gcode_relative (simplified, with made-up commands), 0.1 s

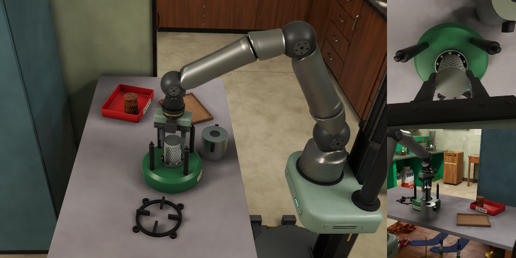R 559 16 932, 0 0 -100, -98 21 0, 54. Base. Camera 575 994 1753, -6 -79 -61, -100 5 5

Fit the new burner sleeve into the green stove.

G91 G1 X-0.1 Y0.0 Z-0.6 A0.0 B0.0 C0.0 S79.6
